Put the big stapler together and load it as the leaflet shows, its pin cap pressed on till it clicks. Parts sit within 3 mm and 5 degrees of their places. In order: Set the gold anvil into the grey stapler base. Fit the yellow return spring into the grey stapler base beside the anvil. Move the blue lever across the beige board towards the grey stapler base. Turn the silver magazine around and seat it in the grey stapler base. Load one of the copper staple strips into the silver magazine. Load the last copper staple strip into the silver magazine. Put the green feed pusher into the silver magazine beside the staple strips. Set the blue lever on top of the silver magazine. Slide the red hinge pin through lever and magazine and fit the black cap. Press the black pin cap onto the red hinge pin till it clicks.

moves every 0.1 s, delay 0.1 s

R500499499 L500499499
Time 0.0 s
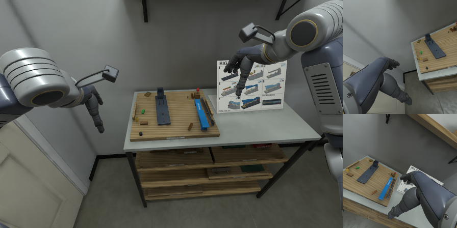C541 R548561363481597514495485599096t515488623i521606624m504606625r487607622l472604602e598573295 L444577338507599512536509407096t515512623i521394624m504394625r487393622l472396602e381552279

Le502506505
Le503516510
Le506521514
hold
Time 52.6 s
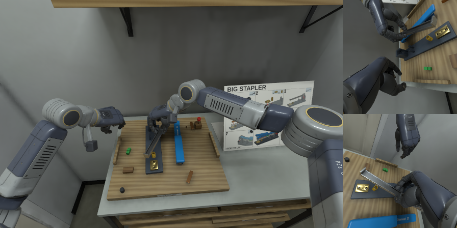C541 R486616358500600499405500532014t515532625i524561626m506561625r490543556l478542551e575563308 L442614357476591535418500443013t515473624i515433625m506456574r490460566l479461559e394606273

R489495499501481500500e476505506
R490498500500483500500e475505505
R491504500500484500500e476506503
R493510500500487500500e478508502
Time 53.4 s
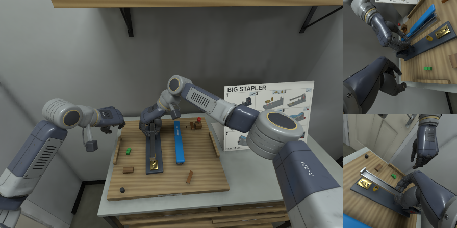C541 R478621359500600500401500489014t515532625i524561626m506561625r490543556l478542551e559569311 L442614357476591535418500443013t515473624i515433625m506456574r490460566l479461559e394606273

R501505498t501513497m500495498
R501501498500500500500
hold
hold
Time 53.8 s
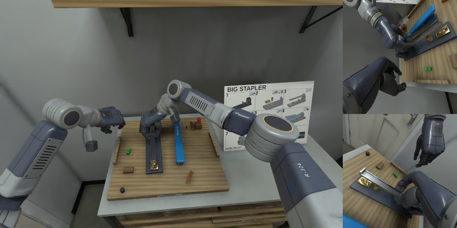C541 R478625359500600500401500488014t514532625i524561626m506561625r490543556l478542551e558571311 L442614357476591535418500443013t515473624i515433625m506456574r490460566l479461559e394606273

hold
hold
hold
hold
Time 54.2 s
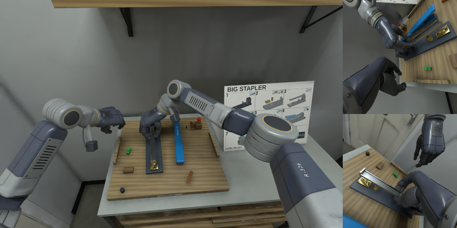C541 R478625359500600500401500488014t514532625i524561626m506561625r490543556l478542551e558571311 L442614357477591535418500443013t515473624i515433625m506456574r490460566l479461559e394606273

R501502500
R501505501
R500506501
R501505501
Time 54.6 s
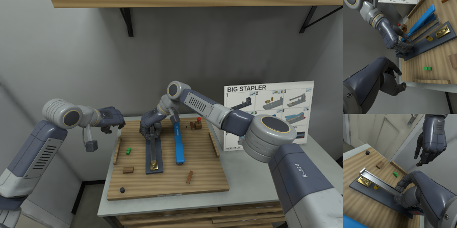C541 R478627360500600500401500488014t514532625i524561626m506561625r490543556l478542551e557572310 L442614357476591535418500443013t515473624i515433625m506456574r490460566l479461559e394606273

R501504500
R501503500
R500503499
R500503499
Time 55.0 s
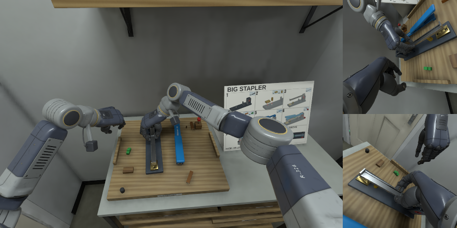C541 R478629360500600500401500488014t514532625i524561626m506561625r490543556l478542551e556573310 L442614357476591535418500443013t515473624i515433625m506456574r490460566l479461559e394606273

R501503499
R501504499
hold
hold
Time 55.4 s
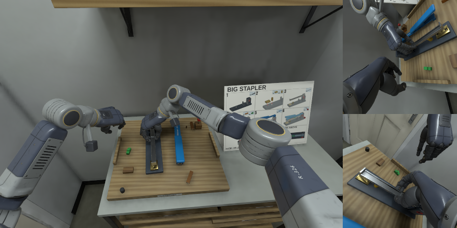C541 R478631360500600500401500488014t514532625i524561626m506561625r490543556l478542551e555574310 L442614357476591535418500443013t515473624i515433625m506456574r490460566l479461559e394606273

hold
R501499498t500506498i500496499m500497499
Rt501500500i500499500m500499500
Rt500499500i500502500m500502500
Rt500498500i500503500m500503500
Rt500497500i500504500m500504500
R501500499t500493499i500506500m500507500r500499502l500499501
Rt500495499m500504500r500497503l501497503
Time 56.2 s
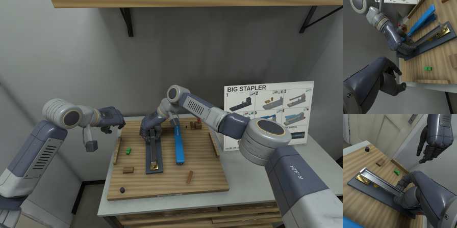C541 R478631360500600500401500488020t514529625i524564626m506564625r490543556l478542551e555574310 L442614357476591535418500443013t515473624i515433625m506456574r490460566l479461559e394606273

Rt501498499r500498506l501498505
Rr500499504
Rl500500502
R503494498r500501504l500500503 L506500496500502500500
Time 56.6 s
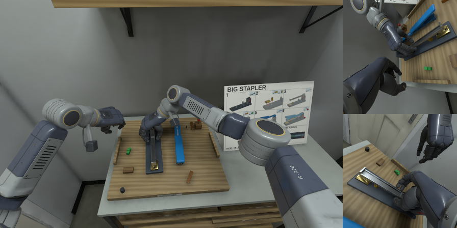C541 R478631360500600500401500488029t515525624i524569626m506568625r490541561l479539555e555575310 L442614357477591535418500443013t515473624i515433625m506456574r490460566l479461559e394606273

R505484498501500500500 L515502492500506500500
R514479499505501501500l500500503 L525505487500510501500
R527482498510503501500r500500502e542491496 L532507483500512501500
R539485497514504501500r500499501e556489490 L539509479501515500500
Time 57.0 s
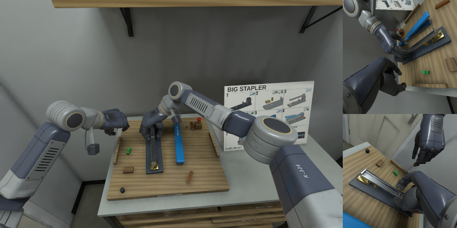C541 R480626360500600503401500489029t515525624i524569626m506568625r490541565l478539558e560573310 L448615355479591537413500450013t515473624i515433625m506456574r490460566l479461559e395608273

R546486496516505501500l501500501 L545510477501517500500
R548487496517505501500 L547510475501518500500
R547487496517505501500e551495475 L547511475501519500500
R543488497515505501500e544493474 L547511476500519500500
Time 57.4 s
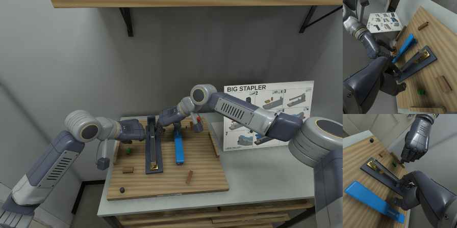C541 R498620361499596526400500496029t515525624i524569626m506568625r490541566l479539560e585569303 L466620346488590542404500473013t515473624i515433625m506456574r490460566l479461559e399611274

R538490497513504500500 L547511476500518500500
R531492498511503499500 L546511476501518500500e512502515
R523494498509503499500 L546511476501519500500e513500516
R514496498506502500500 L546511476501519500500e516501518
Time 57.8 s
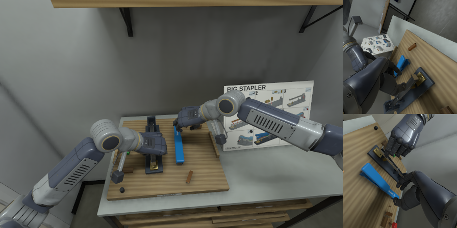C541 R515615361501589546400500503029t515525624i524569626m506568625r490541566l479539560e602566292 L487625336500590544400500501013t515473624i515433625m506456574r490460566l479461559e404613279

R506498499 L546511477501518499500e519501519
L542510479500517499500
L537509481500515499500
L528510485500511499500
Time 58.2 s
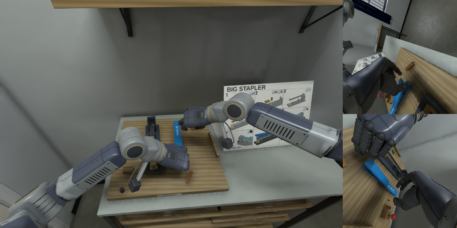C541 R519614361502586550400499505029t515525624i524569626m506568625r490541566l479539560e605566289 L507630326512589543404500528013t515473624i515433625m506456574r490460566l479461559e411613288

L517512490501507499500
L508510494501504500500
L503505497
hold
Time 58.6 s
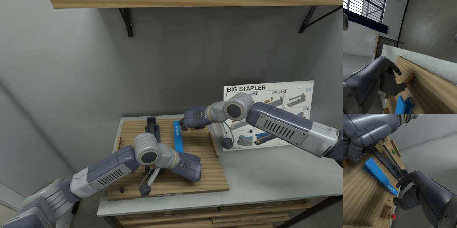C541 R519614361502587550400500505029t515525624i524569626m506568625r490541566l479539560e605566289 L516635321518589542408500540013t515473624i515433625m506456574r490460566l479461559e416614290

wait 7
R499499499 L499500499
hold
L499499499
hold
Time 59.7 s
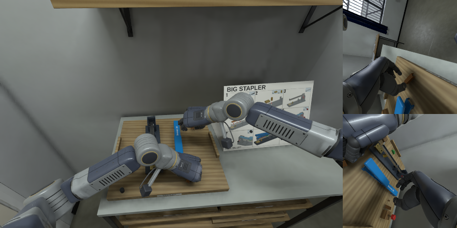C541 R519614361502587550400500505029t515525624i524569626m506568625r490541566l479539560e605566289 L516635321518589542408500540013t515473624i515433625m506456574r490460566l479461559e416615290

hold
L500508500
L500515500
L499516500
L499514500
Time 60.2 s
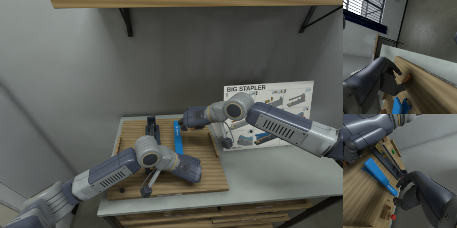C541 R519614361502587550400500505029t515525624i524569626m506568625r490541566l479539560e605566289 L516638322518589542408500540013t515473624i515433625m506456574r490460566l479461559e416616288

L500508499
hold
hold
Lt500497500i500504500
Lt500496500
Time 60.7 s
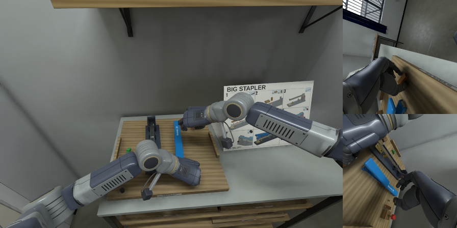C541 R519614361502587550400500505029t515525624i524569626m506568625r490541566l479539560e605566289 L516642322518589542408500540013t515473624i515433625m506456574r490460566l479461559e416617286

Li500505500
Lt500496500i500505500
Li500505500
Lt500497500i501505500
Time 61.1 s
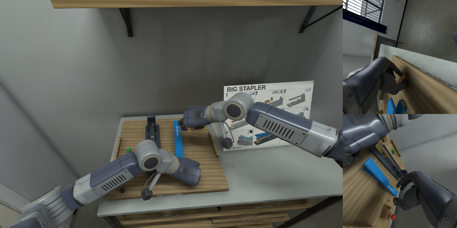C541 R519614361502587550400500505029t515525624i524569626m506568625r490541566l479539560e605566289 L516642322518589542408500540007t515469624i515438625m506456574r490460566l479461559e416617286

Lt500497500
Lt500499500i500501500
Lt500497499i500504498
Lt500493498i501509497m500500497r500500498l500499498
